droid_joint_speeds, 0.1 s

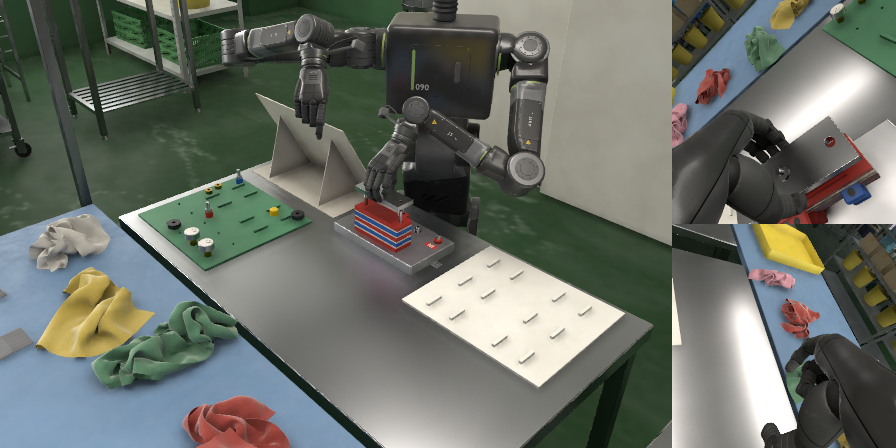R joints 98 68 -74 128 78 -83 51, 398 -241 382, 0 0 -100, 98 17 0, 41, tips 15 8 118, 15 85 119, 7 44 74, -10 40 66, -22 39 59. L joints 46 5 -76 122 20 -100 54, 279 -113 169, 0 2 -100, -80 60 1, 50, tips 15 -15 125, 21 -79 126, 4 -80 126, -12 -79 122, -28 -75 110. Torso joints 381. Base. Camera 1723 125 968, -83 -21 -52, -23 97 -2

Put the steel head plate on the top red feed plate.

[0.00, 0.01, 0.00, 0.00, 0.00, 0.01, -0.01, 0.57, 0.000, 0.000, 0.000, 0.000, 0.000, 0.000, 0.000, 0.000, 0.000, 0.000, 0.000, 0.000, 0.000, 0.000, 0.000, 0.00, -0.01, 0.00, -0.01, 0.00, 0.00, 0.00, 0.64, 0.000, 0.000, 0.000, 0.000, 0.000, 0.000, 0.000, 0.000, 0.000, 0.000, 0.000, 0.000, 0.000, 0.000, 0.000, 0.000, 0.000, 0.000, 0.00]
